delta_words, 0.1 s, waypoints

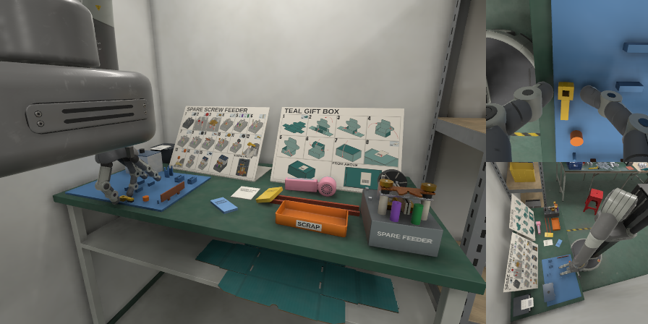R -376 299 718, 1 100 0, 39 -1 92, 30, tips 0 -28 176, 30 125 157, 0 25 178, -30 125 157. Base. Camera 1130, 0 27 96, 100 1 0

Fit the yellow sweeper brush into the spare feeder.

R down 1 tipaway 0 close 9t500505500i500500501m500496501r500501500 B500500500
